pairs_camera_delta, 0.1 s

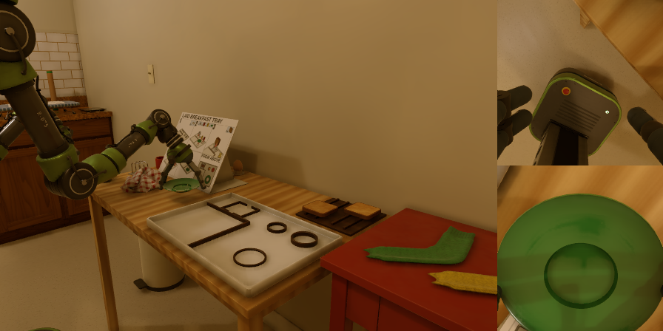R -236 70 1205, 2 96 27, -100 -1 10, 126, tips 0 -77 144, 12 74 146, -12 74 146. L -706 -1 1291, 2 96 26, 99 2 -15, 84, tips 0 51 145, 12 -50 147, -12 -50 147. Base. Camera 1201, -2 -96 -27

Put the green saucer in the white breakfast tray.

R: position x=+35 y=+6 z=-59 rotation rx=-0.6 ry=+3.3 rz=+0.5 grip=-7 thumb thumb_x=+0 thumb_y=+7 thumb_z=+3 index index_x=+0 index_y=-6 index_z=+2 middle middle_x=+0 middle_y=-5 middle_z=+1 | L: position x=+0 y=+0 z=+0 rotation rx=+0.1 ry=+0.0 rz=+0.0 grip=+1 thumb thumb_x=+0 thumb_y=+0 thumb_z=+0 index index_x=+0 index_y=+0 index_z=+0 middle middle_x=+0 middle_y=+0 middle_z=+0 | base forward=+0 left=+0 turn_left=+0.0
